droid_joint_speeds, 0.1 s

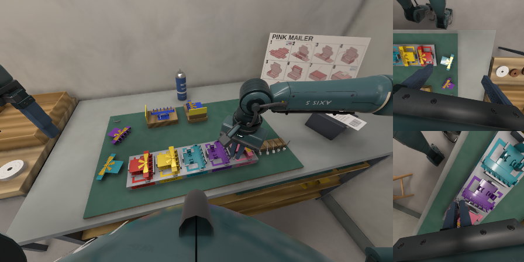R joints 97 39 -102 118 -89 81 -69, 382 -125 925, 0 0 -100, 54 84 0, 7. L joints 3 113 18 123 121 -94 38, 310 342 1104, 0 0 -100, 0 100 0, 110. Torso joints 379. Base. Head 0 46. Camera 110 0 1308, 70 0 -72, 0 -100 0

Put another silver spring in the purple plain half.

[-0.08, -0.48, 0.10, -0.54, 0.07, 0.06, -1.63, 1.00, 0.00, 0.00, 0.00, 0.00, 0.00, 0.00, 0.00, 0.00, 0.000, 0.000, 0.000, 0.00, 0.00, 0.00]
